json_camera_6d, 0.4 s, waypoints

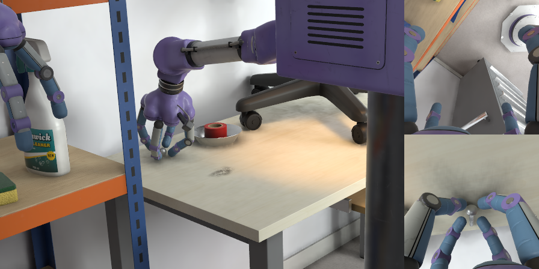R -102 34 1632, -14 80 58, -94 -29 17, 34, tips 0 -26 178, 28 0 179, 0 28 179, -28 0 179. L -303 -15 910, 5 95 29, 76 -23 61, 195, tips 0 110 179, 110 0 179, 0 -110 179, -110 0 179. Camera 528, -6 -95 -29
{"right": {"position": [-0.102, 0.034, 1.632], "rotation": [-0.304, 0.520, -0.798, -0.942, -0.291, 0.169], "gripper": 0.034, "thumb": [0.000, -0.026, 0.178], "index": [0.028, 0.000, 0.179], "middle": [0.000, 0.028, 0.179], "ring": [-0.028, 0.000, 0.179]}, "left": {"position": [-0.303, -0.015, 0.910], "rotation": [-0.648, -0.189, 0.738, 0.760, -0.230, 0.608], "gripper": 0.195, "thumb": [0.000, 0.110, 0.179], "index": [0.110, 0.000, 0.179], "middle": [0.000, -0.110, 0.179], "ring": [-0.110, 0.000, 0.179]}}

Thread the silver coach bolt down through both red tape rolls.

{"right": {"position": [-0.102, 0.036, 1.632], "rotation": [-0.305, 0.518, -0.799, -0.941, -0.294, 0.169], "gripper": 0.022, "thumb": [0.000, -0.020, 0.179], "index": [0.020, 0.000, 0.179], "middle": [0.000, 0.020, 0.179], "ring": [-0.020, 0.000, 0.179]}, "left": {"position": [-0.303, -0.015, 0.910], "rotation": [-0.648, -0.188, 0.738, 0.760, -0.230, 0.608], "gripper": 0.195, "thumb": [0.000, 0.110, 0.179], "index": [0.110, 0.000, 0.179], "middle": [0.000, -0.110, 0.179], "ring": [-0.110, 0.000, 0.179]}}
